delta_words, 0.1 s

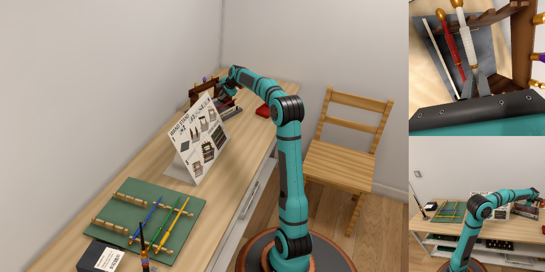R 119 1118 1870, -35 86 36, -60 -50 62, 9. Camera 2004, 1 60 80, 100 -2 0

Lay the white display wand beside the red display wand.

R left 1 down 2 away 1 close 9
